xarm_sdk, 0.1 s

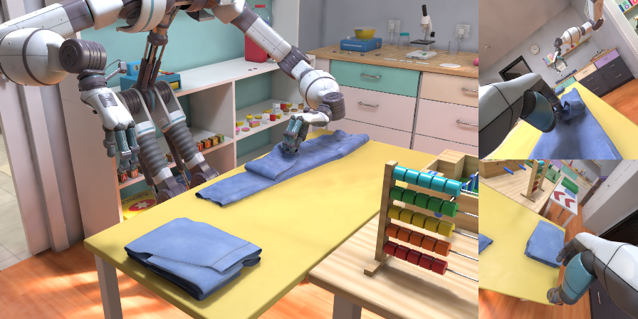R 466 -611 204, -10 1 -100, 97 -24 -9, 69, tips 21 14 153, 30 102 154, 6 103 155. L 574 6 52, -4 -63 -77, 4 77 -63, 0, tips 21 -51 151, 30 -72 154, 6 -72 153. Base. Camera 1345 -1261 635, -57 73 -39, 79 61 -2
right.set_servo_cartesian([465.8, -611.3, 204.3, -174.6, 0.8, 76.3])
right.set_gripper_position(491)
right.move_thumb(21.3, 13.6, 152.8)
right.move_index(30.3, 102.4, 154.5)
right.move_middle(5.9, 103.0, 154.5)
left.set_servo_cartesian([573.7, 6.1, 52.2, -140.7, -0.2, 176.6])
left.set_gripper_position(3)
left.move_thumb(21.4, -51.3, 150.7)
left.move_index(29.7, -71.9, 153.8)
left.move_middle(5.7, -72.3, 153.1)
base.move(0.0, 0.0, 0.0)

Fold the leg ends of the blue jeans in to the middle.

right.set_gripper_position(493)
right.move_thumb(21.4, 13.3, 152.8)
right.move_index(30.2, 102.7, 154.5)
right.move_middle(5.9, 102.4, 154.6)
left.set_servo_cartesian([573.6, 7.1, 54.2, -140.7, -0.2, 176.7])
left.set_gripper_position(225)
left.move_thumb(21.4, -29.3, 153.7)
left.move_index(29.7, -83.9, 154.8)
left.move_middle(5.6, -82.7, 154.9)
base.move(-0.1, 0.0, 0.0)
